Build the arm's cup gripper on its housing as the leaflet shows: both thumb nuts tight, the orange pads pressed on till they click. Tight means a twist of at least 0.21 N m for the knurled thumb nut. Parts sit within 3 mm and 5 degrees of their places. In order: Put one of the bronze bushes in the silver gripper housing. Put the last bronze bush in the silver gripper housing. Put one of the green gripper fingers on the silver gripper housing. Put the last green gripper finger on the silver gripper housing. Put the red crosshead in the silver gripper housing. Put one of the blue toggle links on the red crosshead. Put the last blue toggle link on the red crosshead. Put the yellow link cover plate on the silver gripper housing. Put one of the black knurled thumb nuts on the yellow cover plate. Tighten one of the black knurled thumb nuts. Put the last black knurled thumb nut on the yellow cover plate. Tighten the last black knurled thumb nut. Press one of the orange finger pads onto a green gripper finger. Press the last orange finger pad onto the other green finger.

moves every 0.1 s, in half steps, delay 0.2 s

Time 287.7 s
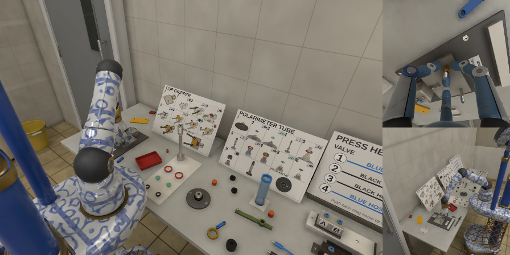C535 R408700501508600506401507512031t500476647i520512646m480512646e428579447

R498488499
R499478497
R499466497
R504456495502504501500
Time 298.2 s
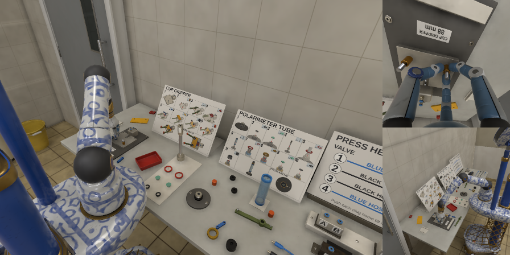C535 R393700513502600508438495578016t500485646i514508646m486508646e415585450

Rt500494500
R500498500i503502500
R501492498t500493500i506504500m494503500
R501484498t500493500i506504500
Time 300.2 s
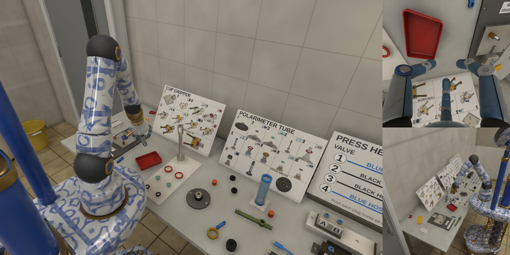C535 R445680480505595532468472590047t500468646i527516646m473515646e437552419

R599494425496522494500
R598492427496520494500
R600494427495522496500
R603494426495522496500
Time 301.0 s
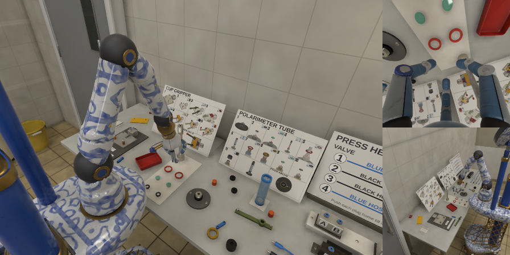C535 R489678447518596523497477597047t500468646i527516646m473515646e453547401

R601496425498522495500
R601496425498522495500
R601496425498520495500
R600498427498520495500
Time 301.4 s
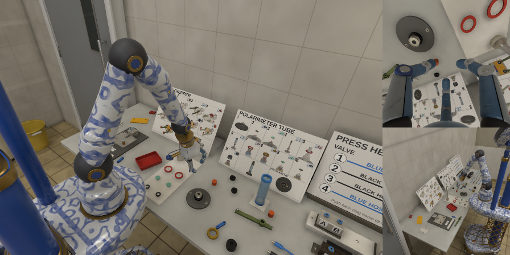C535 R511677431525595517512479597047t500468646i527516646m473515646e461548394

R602500428498520495500
R600502427498520495500
R601504425498520495500
R602506428498520495500
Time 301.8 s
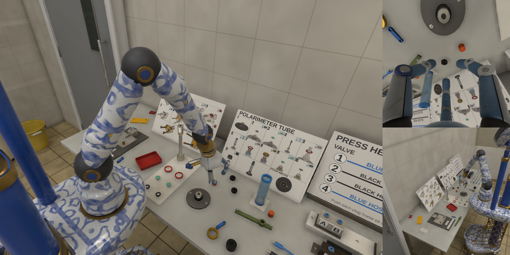C535 R533677415529595512525480595047t500468646i527516646m473515646e470552387

R604512429498518499500
R601520430497516508500
R600532434495516520500e576570478
R595544442494512528500
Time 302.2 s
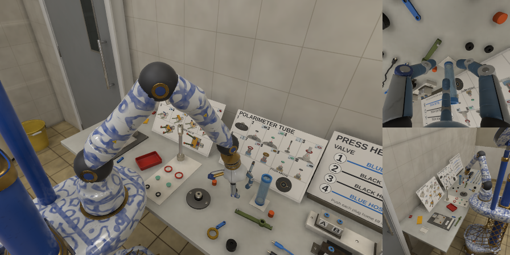C535 R555679399530595506538482590047t500468646i527516646m473515646e481558381

R584556455495508532500
R566558464496508530500
R542550479496506522500
R523536489498502512500
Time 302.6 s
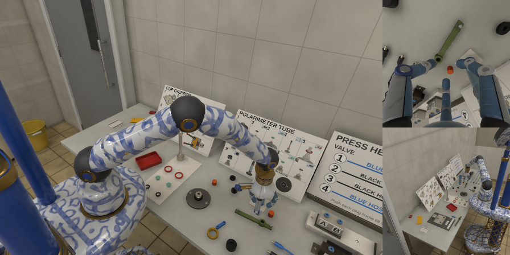C535 R574689387509600501549495587047t500468646i527516646m473515646e499578376

R510518495
R503506499500500500500
hold
hold
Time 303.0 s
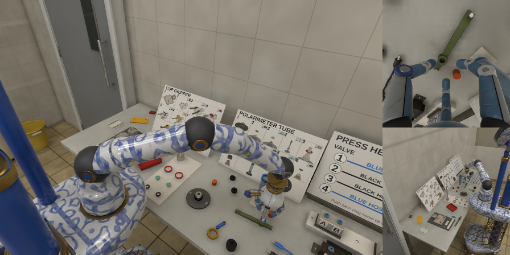C535 R578696385500600500550500586047t500468646i527516646m473515646e507594375

hold
R500500500
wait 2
R501502498
R499506497
R498514495
R496520494500502500500
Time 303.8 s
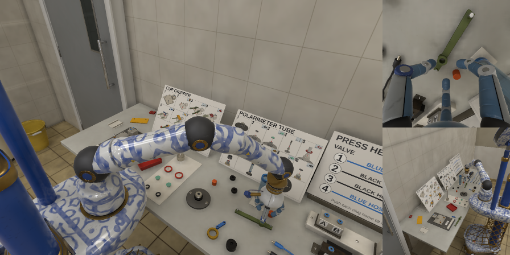C535 R578696385500600500550500586047t500468646i527516646m473515646e507594375

R496524494
R498526495
R499526497
R500524500
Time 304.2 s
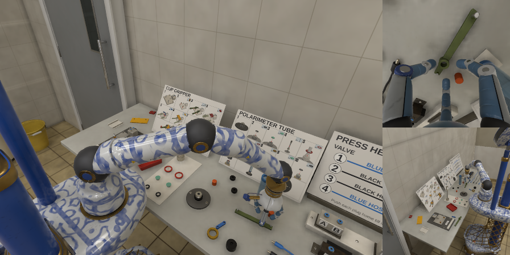C535 R577700383500600500551500586047t500468646i527516646m473515646e508595375

R500516500
R500510500
hold
hold
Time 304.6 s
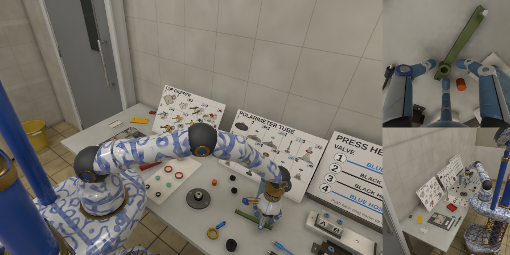C535 R577705383500600500551500586047t500468646i527516646m473515646e509599375

hold
R500500500t500505500i496497500m504498500
R500502500t500511500i491495500m508495500
Rt500512500i490494500m509495500
R500502500t500511500i490494500m509495500
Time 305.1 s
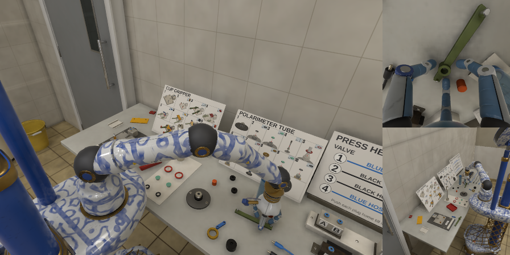C535 R577706383500600500551500586039t500473647i524514646m476514646e509599375

Rt500499500i496497500m503498500
Rt500499499i502500500m504497500
Rm504496500
hold
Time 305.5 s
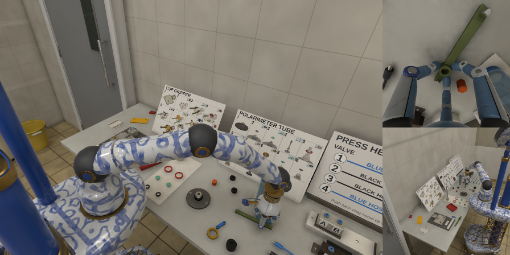C535 R577706383500600500551500586028t500477648i517511647m482512647e509599375

Rt500506498i493495497m505496497
Rt500515494i482489491m514491491
Rt500517493i479488489m516490489
R497494501t500517493i485489492
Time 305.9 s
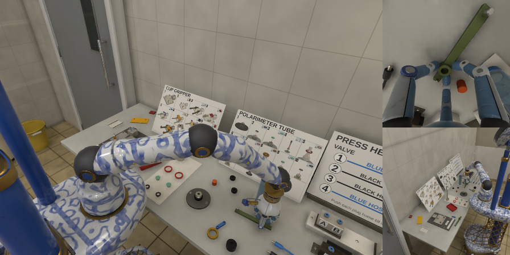C535 R577706383500600500551500586022t500477646i515510645m487509645e509599375

R496484501499498497500i488489493m510491494
R486464504500494489500t500517492i489488493
R471446509500490483500m509491494
R450428516501484473500t500518491i487486491m510490493
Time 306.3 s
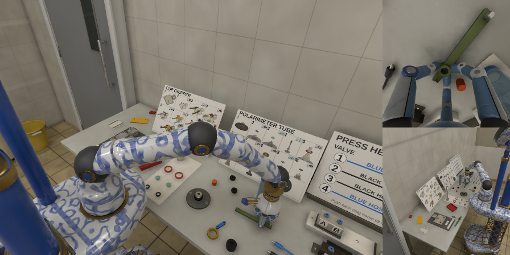C535 R576702384504600500549498587019t500478646i513510645m489508644e507594375

R430422524499478466500t500520490i485485489m512488491
R414424533499472468500t500522489i483483487m514486490
R406434545499470474500t500523488i482482486m515486489
R404448555498470487500
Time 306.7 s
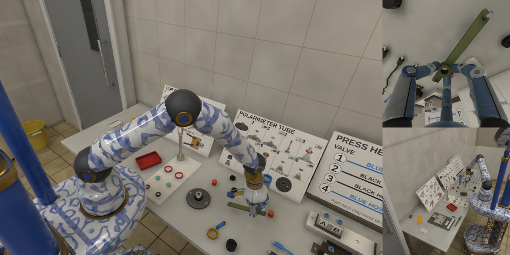C535 R565689388524597501536490593018t500478646i513510645m489508644e496574376

R401458563497470497500t500522489i483481486m514486489
R402468567497468501500
R404474572496466505500
R405480577496466505500
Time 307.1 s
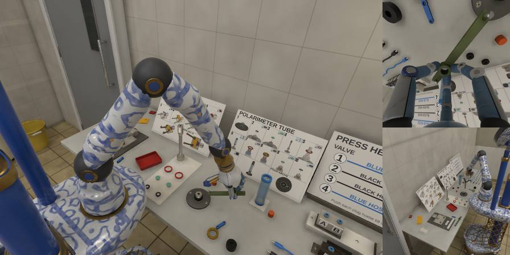C535 R545677400534594506513488598018t500478646i512509645m489508644e478556381

R404484579496466505500t500523488i484481486m513485490
R404486579498466506500
R406488579498466506500
R407492582498466506500
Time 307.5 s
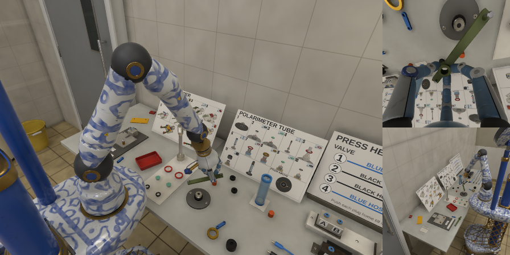C535 R522673418529595513485491599018t500478646i513509645m489508644e462547386

R407494584501466504500i484480487m512486491
R406494581501468504500
R404496580501468504500
R406498581501468504500i485480486m511485491
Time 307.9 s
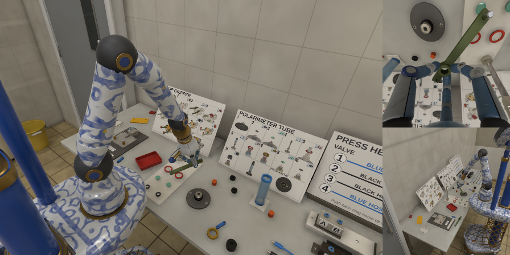C535 R504671433525595518465492593018t500478646i513509645m490508644e456545389

R404500580501468504500
R404502579502470505500
R402504578502472505500i486480487m510486492
R402508578502472505500
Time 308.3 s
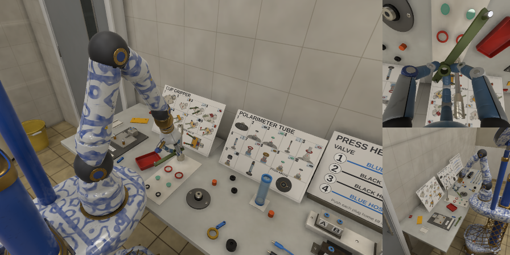C535 R483670450518596523444491583018t500477646i513509645m489507644e450544393

R401510577502474505500
R401512575502476505500
R400516573502478505500t500524487i487479487m509486492
R399520570504480506500
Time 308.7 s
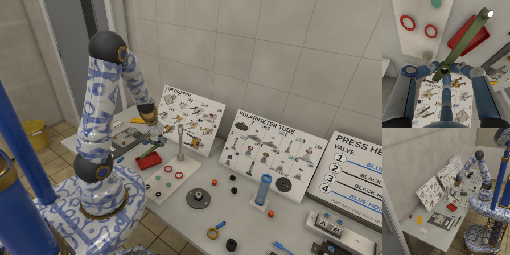C535 R459672469510595528428488568018t500477646i513509645m489507644e446546404

R399522568502482505500
R399524568498484506500m508486493
R398526568494486504500
R398530566484486503500
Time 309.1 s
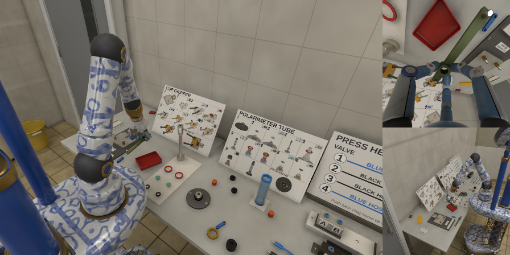C535 R437676484503596529420485558018t500477646i513508645m489507644e441551417

R401532565474488501500i488479488m507486494
R411536560468488501500
R423536549468490499500
R446532534475492498500
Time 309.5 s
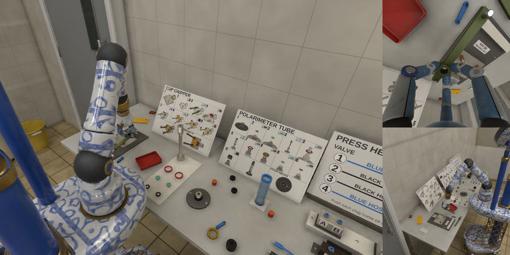C535 R416684497500599512415494552018t500477646i513508645m489507644e438565435

R467526520486494497500
R486514510494498500500
R497506503
R500502500502500501500
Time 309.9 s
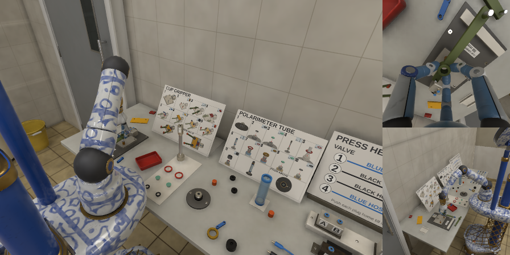C535 R408689502502600499413502549018t500477646i513508645m489507645e435575445

hold
hold
Rt500526486m507486493
hold
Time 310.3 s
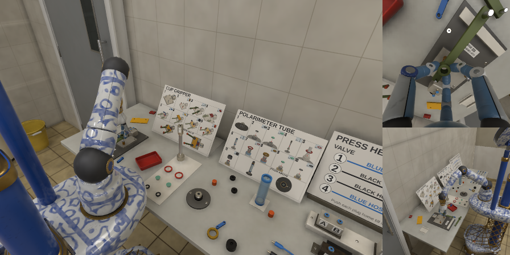C535 R408689502501600499413502549018t500477646i513508645m489507645e434576445

hold
R500498500498498499500
R500500500497496501500
R500506500496494501500
R500510500496492501500
R499514502497492501500
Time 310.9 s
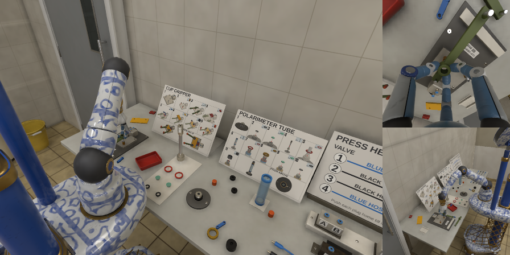C535 R408690502501600497412502547018t500477646i513508645m489507645e435577446

R500520500497494501500
R500524500
R499522502
R500518500i489480489
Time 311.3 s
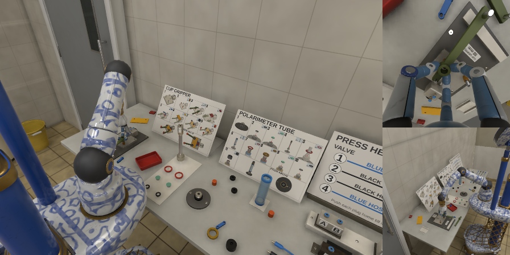C535 R408694502501600495410503543018t500477646i513508645m489507645e435580448

R500514500
R500510500
R500506500
hold
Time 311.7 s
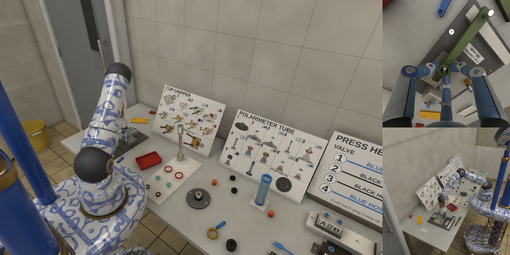C535 R408698502501600495410503543018t500477646i513508645m489507645e435583450

hold
hold
R501510498t500514494i493492495m504494497
R501520498t500499500i499500500m501500500
R500516500i501500500m499500500
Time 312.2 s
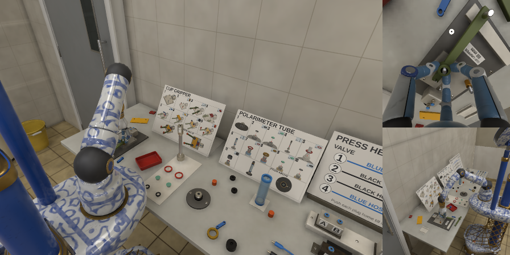C535 R408698502501600495410503543018t500477646i513508645m489507645e435583450

Rt500498500i502500500m498500500
Rt500499500i502500500m498501500
Rt500498500i503501500m497501500
Rt500492499i512505500m487507500
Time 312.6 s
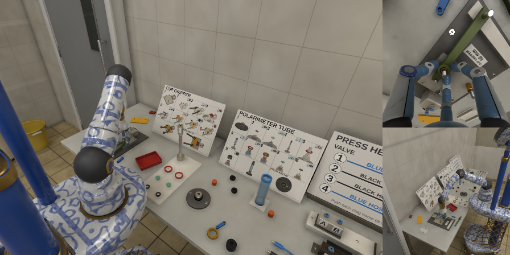C535 R408701502501600495410503543023t500474647i515510646m488508645e435585451

Rt500491499i515507500m486507501
Rt500495500i511505501
Rt500500501i505503501m494503501
R500494500
R500488500t500502500i499500500m498501501
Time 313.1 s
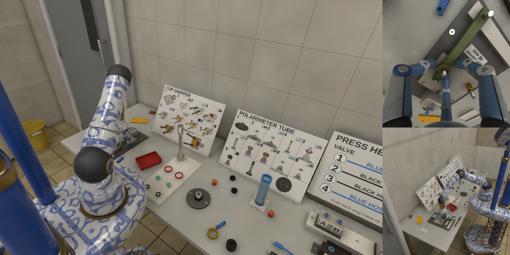C535 R408701502501600495410503543046t500466646i527515646m476514646e435585451

R500476500
R499466502
R500456500500504500500
R499450497504510499500
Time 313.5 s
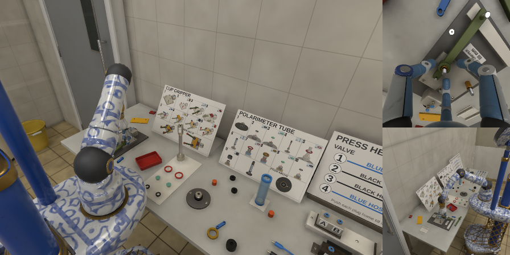C535 R408698502501600495410503543047t500468647i528516646m473516646e435583450

R497450484510524501500
R494454470514540503500
R490464456519554507500
R488476443522564510500
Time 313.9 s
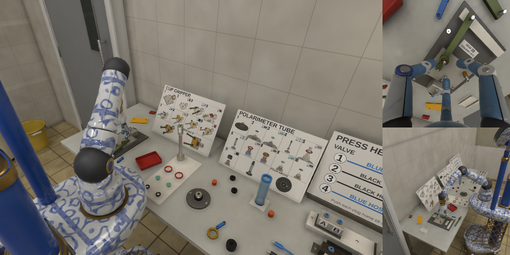C535 R407688501500600499414500551047t500468647i527516646m473516647e435575444

R487486434521570514500
R489492430519572517500
R489500430511570517500
R489506430503570516500
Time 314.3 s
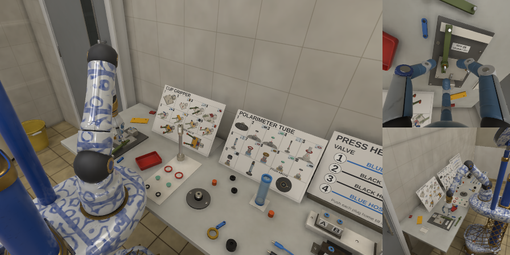C535 R405683490496599516446485583047t500468647i527516646m473516647e429560431

R488512432491572514500
R487514434483572511500
R489518437478572507500
R489524441475570504500
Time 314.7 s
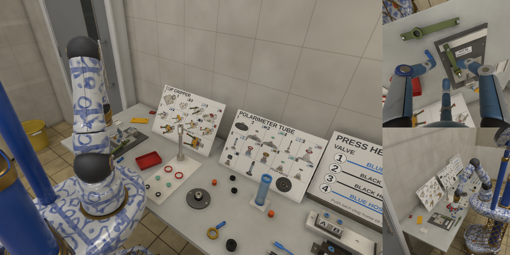C535 R402684475495597522497478598047t500468647i527516646m473516647e420554422

R491532448476564502500
R492536461481558500500
R494532475486542497500
R496526486490526499500
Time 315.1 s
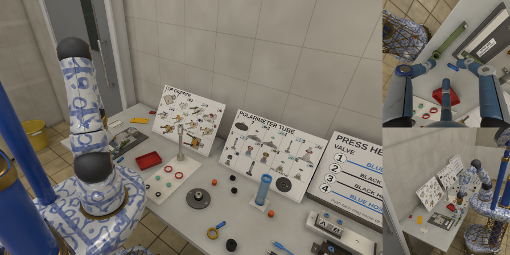C535 R400689462498600507547495588047t500468647i527516646m473516647e413555422

R500518494496512499500
hold
R500502500500500500500
R500500500
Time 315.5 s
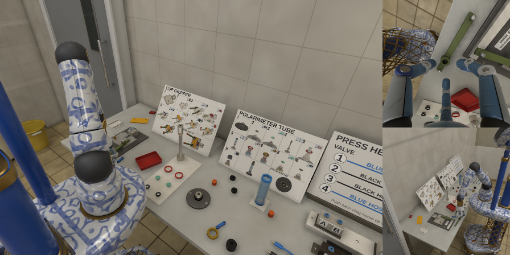C535 R399695458500600500566500575047t500468647i527516646m473516647e409559426

hold
hold
hold
hold
R500504500
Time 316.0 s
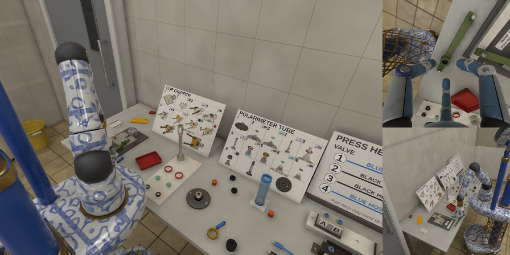C535 R399696458500600500566500575047t500468647i527516646m473516647e409559426

R500508500500498500500
R502514501500496500500
R502520501
R502526501500498500500
R502530501500498500500
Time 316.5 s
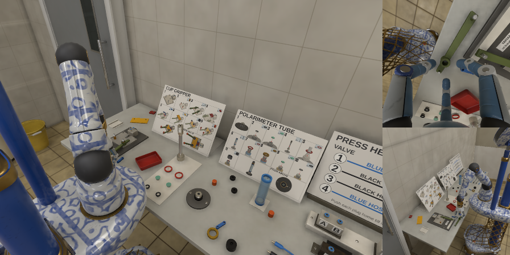C535 R399697458500600500565500576047t500468647i527516646m473516647e409560428

R502528501
R500522500
R501514498
R500508500
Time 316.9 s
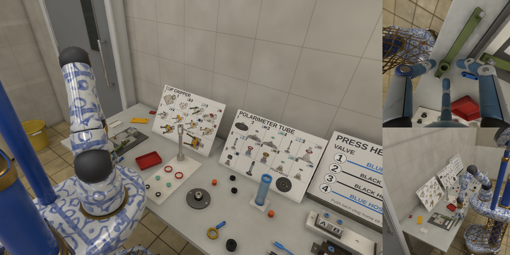C535 R399704459500600500564500577047t500468647i527516646m473516647e407565433

R500504500
hold
hold
R501502498t500503500i498499500m503499500
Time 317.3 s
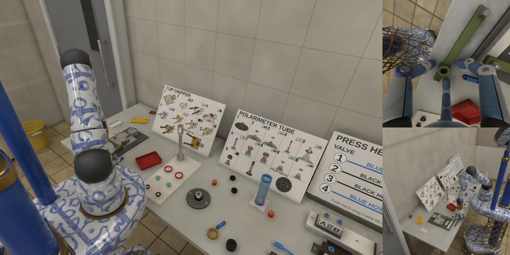C535 R399706459500600500564500577047t500468647i527516646m473516647e407566434

Rt500509500i493496500m507496500
R500502500t500512500i490494500m510494500
R500502500t500512500i490494500m510494500
Rt500502499i498499499m502498499
Rt500508495i491494494m510494494
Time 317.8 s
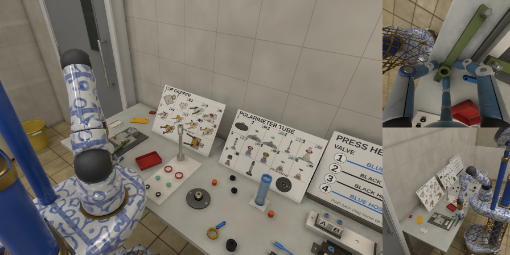C535 R399706458500600500564500577035t500476647i522513647m478513647e407567434

Rt500515491i483488488m518488487
Rt500520489i479486486m522485485
Ri484487490m515486490
Rt500522489i486487491
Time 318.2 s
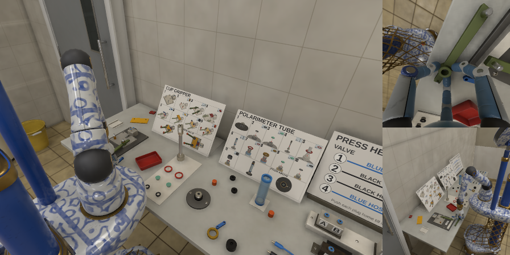C535 R399707458500600500564500577020t500479646i513510643m488510643e407567434

Ri487486491m512486492
R500494500i487485491m512485491
R499486502502496501500
R501468504506488502500i488484490m511485491
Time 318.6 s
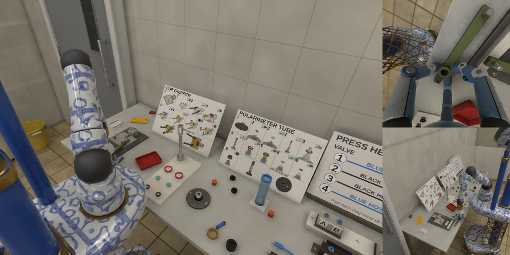C535 R399706458500600500564500577019t500479645i512510643m489510643e407567434

R500452511509478503500t500519491i491485492m508486493
R498436525518464502500t500515494i496488496m503489497
R495428538525450502500t500517493i495487495m504488496
R493432555530442500500t500521489i492485493m506487494
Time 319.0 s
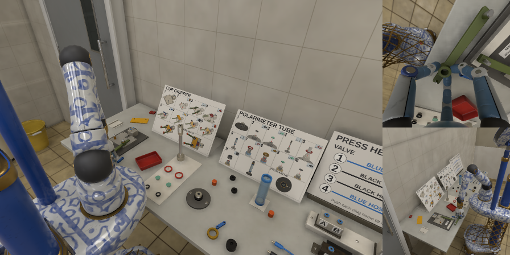C535 R399699460498600505554496584019t500478646i512510643m489509643e410559427

R494442570529440497500t500524487i490484491m509486492
R491458586524438493500t500525486i489484490m509485491
R489474596519436488500t500522488m509485492
R487488602508436484500i490483491
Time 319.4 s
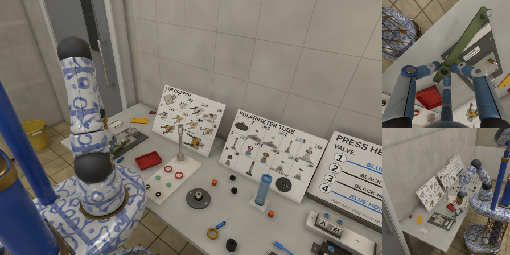C535 R398686471493597522520479596019t500478646i513509644m488509643e415554421

R487496603494438481500
R487504603481440481500m507485493
R484512598475442481500
R485520584474448484500t500523488i491483491
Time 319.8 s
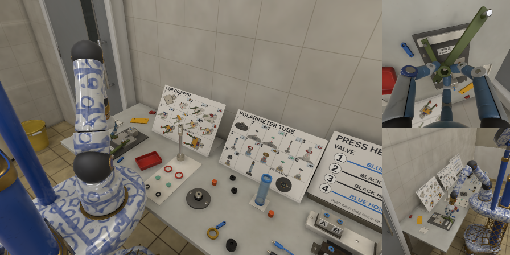C535 R395682496494597522466478591019t500478646i513509644m489508643e423564435

R487524567477456488500
R492524546484470492500i492482491m506485494
R495520526491482497500
R499512510496492499500
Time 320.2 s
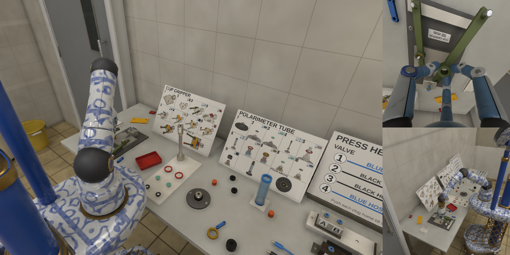C535 R393686511500600503436498577019t500478646i513509644m488508643e424580448

Ri493482492m504485494
R500500500
R500500500502500501500
hold
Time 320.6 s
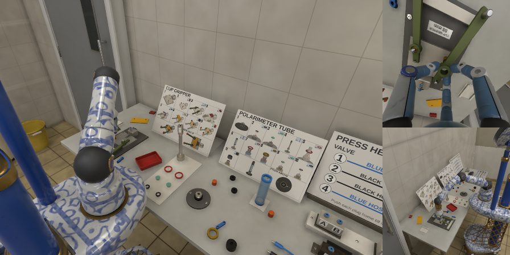C535 R392689514502600498430503571019t500478646i513509644m488508643e422587452

hold
hold
R500500500497498501500
R500502500
R500506500497496503500
